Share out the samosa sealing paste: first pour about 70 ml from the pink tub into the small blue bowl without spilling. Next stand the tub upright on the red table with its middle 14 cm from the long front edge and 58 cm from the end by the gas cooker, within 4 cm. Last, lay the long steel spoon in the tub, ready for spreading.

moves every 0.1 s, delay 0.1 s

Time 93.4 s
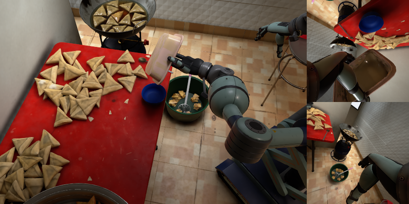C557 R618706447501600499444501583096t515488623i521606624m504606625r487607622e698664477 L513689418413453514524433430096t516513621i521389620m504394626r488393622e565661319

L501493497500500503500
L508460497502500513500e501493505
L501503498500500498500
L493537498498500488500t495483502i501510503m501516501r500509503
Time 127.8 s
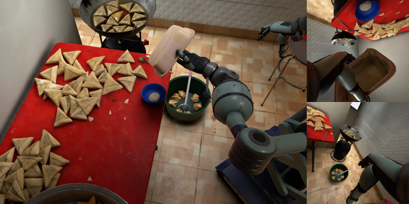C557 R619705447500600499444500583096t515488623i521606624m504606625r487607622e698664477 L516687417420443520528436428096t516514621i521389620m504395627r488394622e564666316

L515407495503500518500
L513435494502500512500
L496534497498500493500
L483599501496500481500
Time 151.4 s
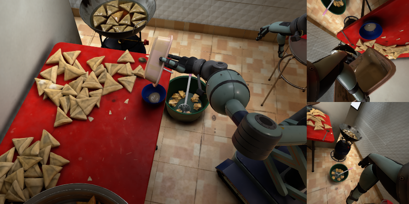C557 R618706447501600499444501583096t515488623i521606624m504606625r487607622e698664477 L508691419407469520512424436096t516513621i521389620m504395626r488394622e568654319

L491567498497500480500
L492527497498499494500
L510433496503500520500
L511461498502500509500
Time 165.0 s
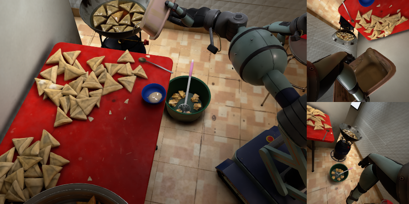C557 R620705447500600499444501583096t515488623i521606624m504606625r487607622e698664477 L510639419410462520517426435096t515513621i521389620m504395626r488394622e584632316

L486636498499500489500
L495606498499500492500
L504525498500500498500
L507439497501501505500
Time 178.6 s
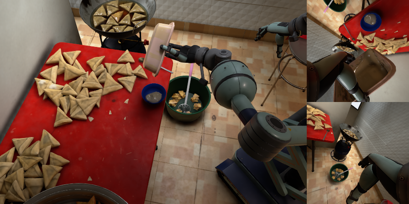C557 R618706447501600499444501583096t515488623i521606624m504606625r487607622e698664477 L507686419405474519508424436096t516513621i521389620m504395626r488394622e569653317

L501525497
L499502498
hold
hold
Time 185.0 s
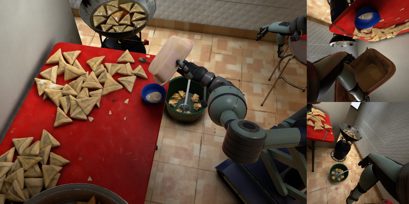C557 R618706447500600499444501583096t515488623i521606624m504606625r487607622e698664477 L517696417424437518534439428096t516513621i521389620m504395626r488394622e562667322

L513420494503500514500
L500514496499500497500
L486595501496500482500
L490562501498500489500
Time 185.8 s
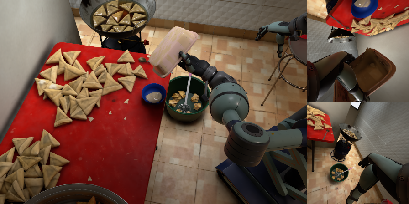C557 R619706447500600499444501583096t515488623i521606624m504606625r487607622e698664477 L521676417433427516541446427096t516513621i521389620m504395626r488394622e565663317

L485599501497499482500
L495525500499499496500
L510429497502500513500
L515407494503500516500e511475490
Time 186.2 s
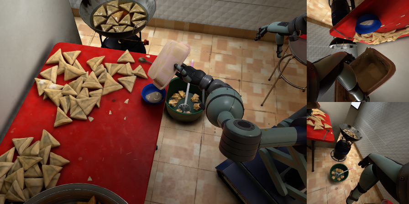C557 R618706448501600499444501583096t515488623i521606624m504606625r487607622e698664477 L517695417425436518535439429096t516513621i521389620m504395626r488394622e562667321

L503494495500500501500t495479503m501518501e499494511
L488582501497500485500e488511535
L487578501498500486500
L502485498501500503500
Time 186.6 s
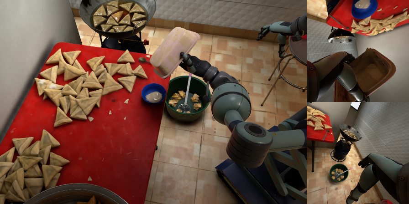C557 R619706447500600499444501583096t515488623i521606624m504606625r487607622e698664477 L519688417427434517537441428096t515513621i521389620m504395626r488394622e563665320

L514403495503500518500
L511436494502500511500
L497534498499500493500
L485603502496500480500e486510544
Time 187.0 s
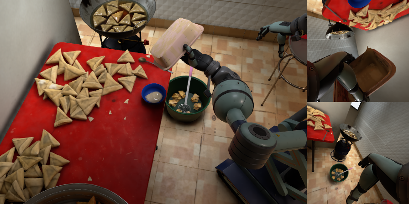C557 R620705446500600499444500583096t515488623i521606624m504606625r487607622e698664477 L522672416435426516542447427096t515513621i521389620m504395626r488394622e565662316

L488584500497500484500e490503543
L498533498
hold
hold
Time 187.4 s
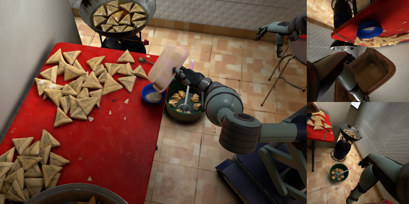C557 R618706447500600499444501583096t515488623i521606624m504606625r487607622e698664477 L517703417422441518531437429096t515513621i521389620m504395626r488394622e562665326

hold
hold
L500498498
L500499498
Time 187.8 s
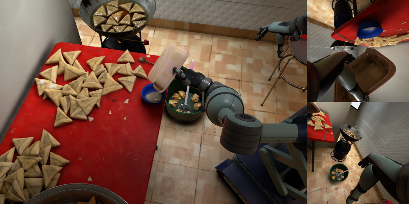C557 R619706447500600499444501583096t515488623i521606624m504606625r487607622e698664477 L517703417421441518531437429096t515513621i521389620m504395626r488394622e562665326

hold
hold
L500498499
hold
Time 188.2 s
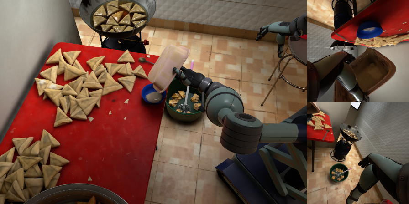C557 R619706447500600499444501583096t515488623i521606624m504606625r487607622e698664477 L516704417421441518531437429096t515513621i521389620m504395626r488394622e562665326

hold
hold
Lt497479503
hold
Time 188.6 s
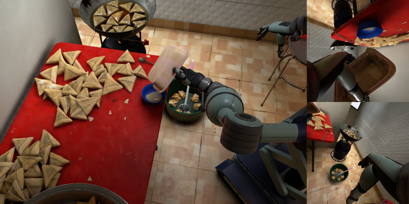C557 R619706447500600499444501583096t515488623i521606624m504606625r487607622e698664477 L516703417421441518531437429096t515513621i521389620m504395626r488394622e562665327

hold
hold
hold
hold
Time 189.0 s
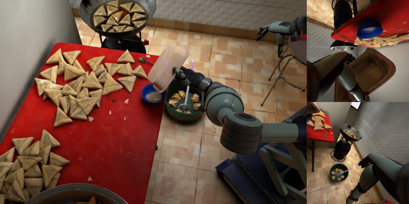C557 R619706447500600499444501583096t515488623i521606624m504606625r487607622e698664477 L516703417421441518531437429096t516513621i521389620m504395626r488394622e562665327

hold
hold
L507498497500500502500
L512491497501500505500e498501510
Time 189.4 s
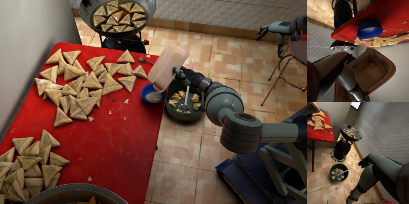C557 R619706447500600499444501583096t515488623i521606624m504606625r487607622e698664477 L516703417421441518531437429096t516513621i521389620m504395626r488394622e562665327

L513453498501500508500e500511483
L509409497501499510500e504513463
L508382494502500511500e509498470
L509370495502500513500e512474487
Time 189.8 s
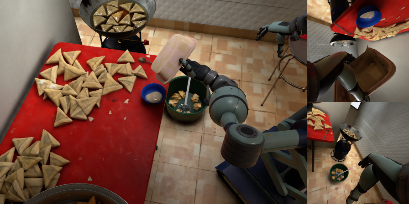C557 R619706447500600499444501583096t515488623i521606624m504606625r487607622e698664477 L521685417427434517537441428096t516513621i521389620m504395626r488394622e563670316

L509362498502500514500e515456500
L505429499501500508500
L499541498500500497500
L491622498498500489500
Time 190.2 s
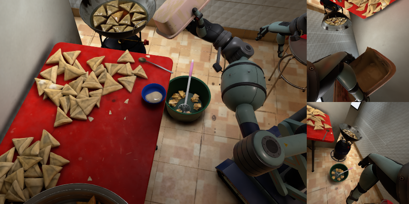C557 R619706447500600499444501583096t515488623i521606624m504606625r487607622e698664477 L525637417439423516545450426096t516513621i521389620m504395626r488394622e568660310

L490635499498500487500
L493625500498500488500e486499550
L498582499499500493500e490488549
L503492498500500501500e498500507
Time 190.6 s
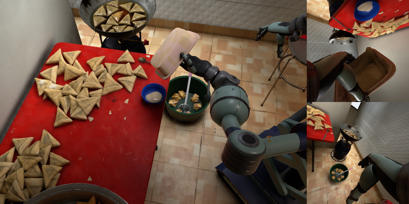C557 R618706447500600499444501583096t515488623i521606624m504606625r487607622e698664477 L520690417426435517536441428096t516513621i521389620m504395626r488394622e562669318

L505415497501500507500e506503476
L507378494502500511500e510489476
L510364496502500513500e512468492
L509371498502500513500e514455503
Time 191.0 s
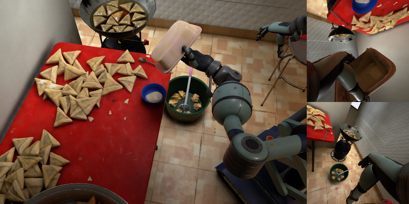C557 R619706447500600499444501583096t515488623i521606624m504606625r487607622e698664477 L522668416431429517540444427096t516513621i521389620m504395626r488394622e564670312

L504461499500500504500e504480508
L496570498499500494500
L490633498498500487500
L490632499499500487500
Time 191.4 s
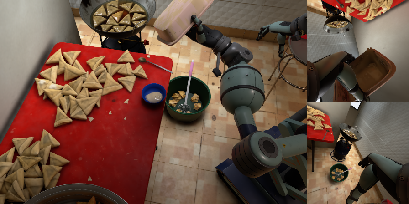C557 R619706447500600499444501583096t515488623i521606624m504606625r487607622e698664477 L524651417435426516543447427096t516513621i521389620m504395626r488394622e566665310

L495621500498500489500e487491557
L500557499499500495500e493487539
L504463497500500504500e501502494
L505400495502500508500e507502472
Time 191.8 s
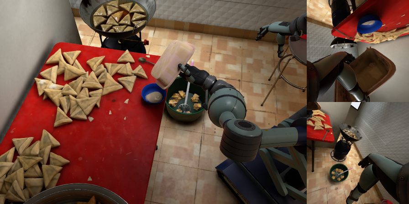C557 R619706447500600499444501583096t515488623i521606624m504606625r487607622e698664477 L520697417426436518535440428096t516513621i521389620m504395626r488394622e562668322

L508374494502500511500e511482482
L510363497502500513500e513462497
L508391499501500511500
L501494498500500501500
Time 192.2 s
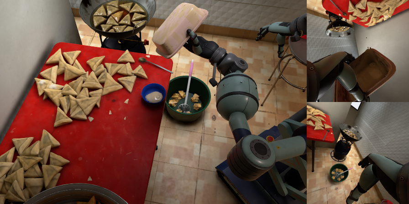C557 R619706447500600499444501583096t515488623i521606624m504606625r487607622e698664477 L523649416435425516543447427096t516513621i521389620m504395626r488394622e566665310

L494595498499499492500
L490637498498500487500
L492630500498500488500e485510539
L495609499499500489500e488490556
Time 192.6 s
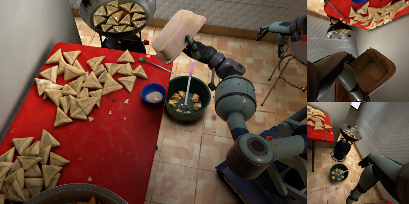C557 R619706447500600499444501583096t515488623i521606624m504606625r487607622e698664477 L521671417430430517539443428096t516513621i521389620m504395626r488394622e564670312

L501530498500500497500e495493526
L504440497501500506500e503504485
L506388495502500510500e508499473
L509367495502500512500
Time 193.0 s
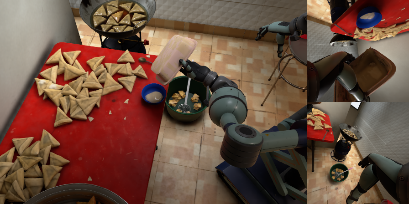C557 R619706447500600499444501583096t515488623i521606624m504606625r487607622e698664477 L521686417427433517537441428096t516513621i521389620m504395626r488394622e562671316

L510357498501500514500
L506425499501500508500
L499542498500500496500
L491625498498500488500e484530519
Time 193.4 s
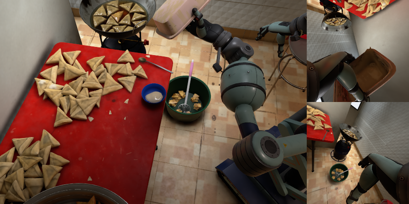C557 R619706447500600499444501583096t515488623i521606624m504606625r487607622e698663477 L525637417439423516545449427096t516513621i521389620m504395626r488394622e568661310

L489638498498500487500e483526528
L493625500498500488500e486502548
L499574499499500493500e491490542
L504483498500500502500e499499505
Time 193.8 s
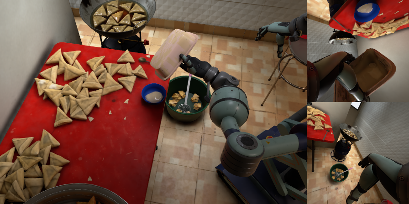C557 R618706447500600499444501583096t515488623i521606624m504606625r487607622e698664477 L520691417426435517536440428096t516513621i521389620m504395626r488394622e562671318

L505410496502500508500e506498479
L507376494502500511500e510483482
L510361497501500513500
L509379498501500512500
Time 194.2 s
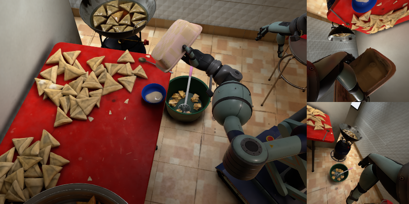C557 R619705447500600499444501583096t515488623i521606624m504606625r487607622e698663477 L522666416431429516540444427096t516513621i521389620m504395626r488394622e564671311

L502482498501500502500
L494592498499500492500
L489639499498500487500e483529524
L491630499499500488500e484516535
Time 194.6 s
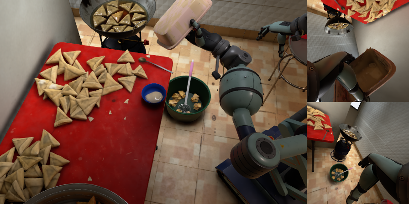C557 R619706447500600499444501583096t515488623i521606624m504606625r487607622e698664477 L523655417434427516542446427096t516513621i521389620m504395626r488394622e565667311

L496610499499500490500e488492553
L502530499499500497500e495493525
L504439498500500505500e504499487
L506387495502500510500t495479503e509491476
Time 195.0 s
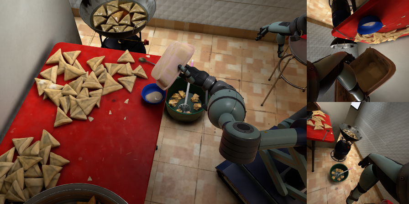C557 R619706447500600499444501583096t515488623i521606624m504606625r487607622e698664477 L521696417426436518535440428096t516513621i521389620m504395626r488394622e561671320

L509368494502500513500e511473489
L510357497502500514500e513457500
L506426499501500507500
L499544499500500496500
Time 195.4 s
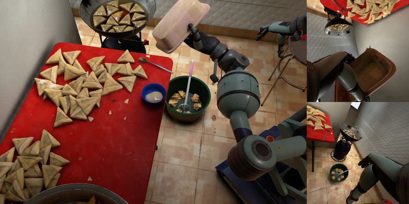C557 R619706447500600499444501583096t515488623i521606624m504606625r487607622e698663477 L523643416437424516544448427096t516513621i521389620m504395626r488394622e566665310

L491626499498500488500
L489637498498500487500e485523528
L493625499498500488500e486504545
L497596499499500491500e489486557
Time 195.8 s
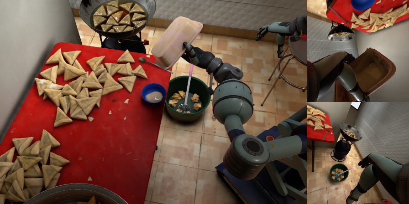C557 R618706447500600499444501583096t515488623i521606624m504606625r487607622e698664477 L521678417429432517538442428096t515513621i521389620m504395626r488394622e563672313

L500548498e494484544
hold
L499498497
hold
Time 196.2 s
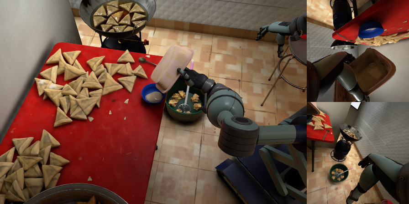C557 R619706447500600499444501583096t515488623i521606624m504606625r487607622e698664477 L520704417424438518533439428096t515513621i521389620m504395626r488394622e561669326

hold
hold
hold
L501498498
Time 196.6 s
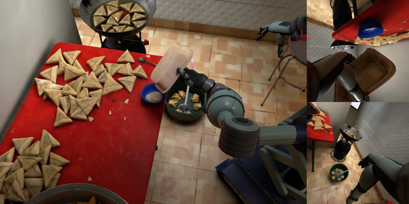C557 R619706447500600499444501583096t515488623i521606624m504606625r487607622e698664477 L520703417424438518533439428096t515513621i521389620m504395626r488394622e561669325

hold
hold
hold
hold
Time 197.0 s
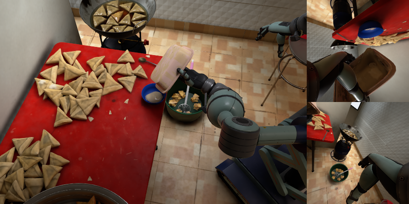C557 R619706447500600499444501583096t515488623i521606624m504606625r487607622e698664477 L520703417424438517533439428096t515513621i521389620m504395626r488394622e561669325

hold
L496498500500500504500
L493490502501500508500e497501516
L497452502501500510500e500508489
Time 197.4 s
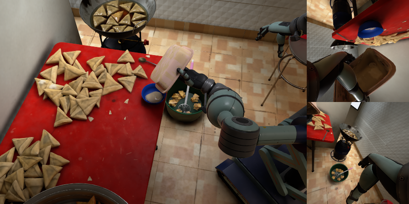C557 R619706447500600499444501583096t515488623i521606624m504606625r487607622e698664477 L519703417425437517534440428096t515513621i521389620m504395626r488394622e561669326

L503408499502500511500e506502471
L507381495502500512500e511486473
L509369496502500513500e512471488
L509361498502500514500e514459498
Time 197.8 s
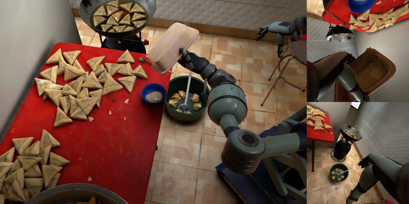C557 R619706447500600499444501583096t515488623i521606624m504606625r487607622e698664477 L519672417435426516543447427096t515513621i521389620m504395626r488394622e563670314

L505429498501500507500
L499542498499500497500
L492622499498499489500
L490636499499500487500
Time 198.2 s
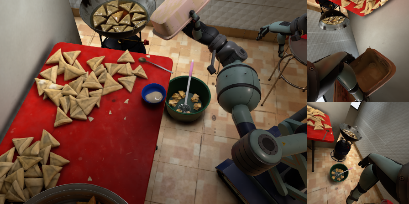C557 R619706447500600499444501583096t515488623i521606624m504606625r487607622e698664477 L522646418442420516547451426096t515513621i521389620m504395626r488394622e566664312

L494626500499500488500e486498556
L498582498499500492500e492485554
L503492498500500501500e499497508
L505414497501500508500e505507470
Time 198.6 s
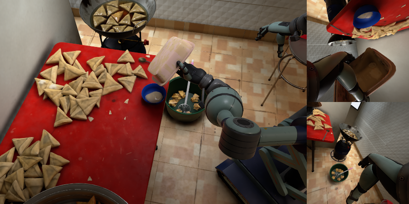C557 R619706447500600499444501583096t515488623i521606624m504606625r487607622e698664477 L518697418430431517539443428096t515513621i521389620m504395626r488394622e561667326

L507377494502500511500e509495470
L509365495502500513500e512472488
L509371498501500513500t497479503i499509503m501517501e514458501
L504460499500500504500e503482508
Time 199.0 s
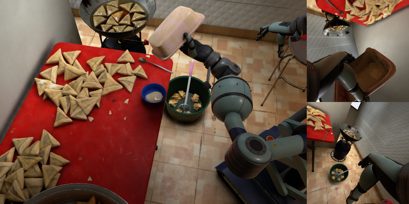C557 R619706447500600499444501583096t515488623i521606624m504606625r487607622e698664477 L520653417440422515546450426096t515513621i521389620m504395626r488394622e565667312

L497571498499500493500e490514516
L490633498498500487500e484527525
L490633499499500488500e485512539
L495621500499500489500e488488565
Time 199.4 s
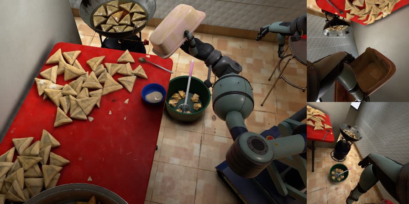C557 R619706447500600499444501583096t515488623i521606624m504606625r487607622e698664477 L520666417436425516544447427096t516513621i521389620m504395626r488394622e564669313

L500557499499500495500e493487543
L504464498500500503500e500506491
L505399495502500508500e507505465
L507373493502500512500e511486476
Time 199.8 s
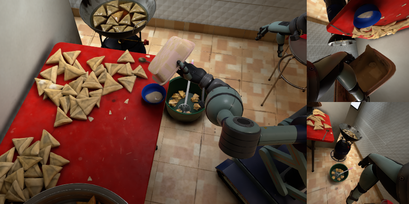C557 R619706448500600499444501583096t515488623i521606624m504606625r487607622e698663477 L519690419431429517540444428096t516513621i521389620m504395626r488394622e561670321

L509361497502500514500e513465493
L508390499501500511500e510465504
L502495499500500501500e498494510
L494596498499500491500e487521518
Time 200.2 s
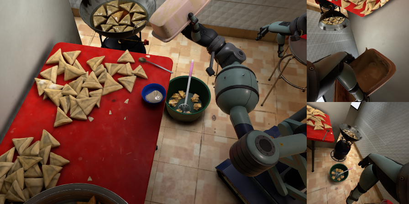C557 R619706447500600499444501583096t515488623i521606624m504606625r487607622e698663477 L522638418444419515548453426096t516513621i521389620m504395626r488394622e567663311

L490637498498500487500
L492630499498500488500e486508543
L496609500499500490500e489488561
L501530499500500497500e495494527
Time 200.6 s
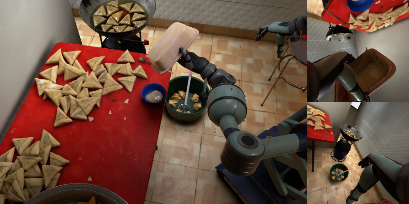C557 R618706447500600499444501583096t515488623i521606624m504606625r487607622e698664477 L518684418432428516541445427096t516513621i521389620m504395626r488394622e562671318

L504440498501500505500e503504483
L506387494502500510500e509495470
L509369494501500512500e511477484
L509360498501500513500t495479503i501509503e513461498
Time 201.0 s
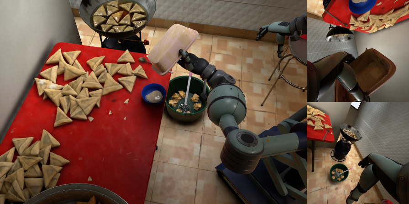C557 R619706447500600499444501583096t515488623i521606624m504606625r487607622e698664477 L519673417435426516543447427096t516513621i521389620m504395626r488394622e563671315

L506418499501500508500
L500530498500500498500
L492616498499500489500
L490637499498500487500
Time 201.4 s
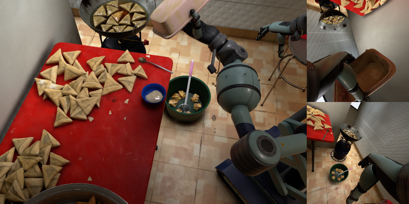C557 R619706447500600499444501583096t515488623i521606624m504606625r487607622e698664477 L522644418442420515547452426096t516513621i521389620m504395626r488394622e566665311

L494626500498500488500e486502550
L498591499499500492500e490488555
L502504498500500500500e498492516
L504423497501500507500e506494481
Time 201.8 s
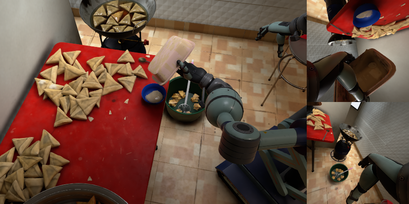C557 R619706447500600499444501583096t515488623i521606624m504606625r487607622e698664477 L518697418430431517539443428096t516513621i521389620m504395626r488394622e561670324

L506384495502500510500
L509372496502500512500
L509366498501500513500
L505431498501500507500
